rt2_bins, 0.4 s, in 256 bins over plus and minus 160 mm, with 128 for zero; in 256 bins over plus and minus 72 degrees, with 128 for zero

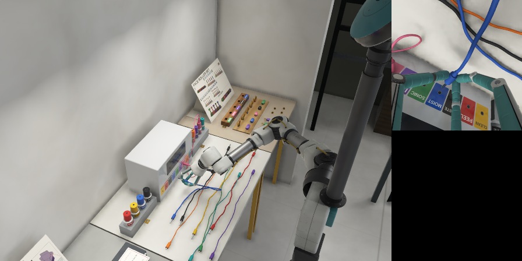R 690 -198 920, 51 1 -86, -1 100 0, 6, tips 0 -21 197, 3 1 199, -4 1 199. Base. Camera -9 978 2341, 37 -69 -62, -88 -47 0

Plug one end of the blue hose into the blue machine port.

0 137 128 127 128 125 134 218 128 128 128 128 128 128 128 128 128 128 128 128
